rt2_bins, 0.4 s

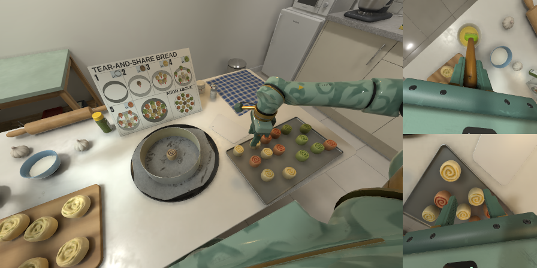R 407 -360 80, 1 1 -100, 88 -47 0, 52. L 513 556 300, 23 16 -96, 64 -77 2, 19. Base. Head -23 51. Camera 159 -30 548, 57 -25 -78, -40 -92 0

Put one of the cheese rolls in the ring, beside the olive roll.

0 123 112 127 128 128 137 130 128 128 128 128 128 128 233 128 128 128 128 128
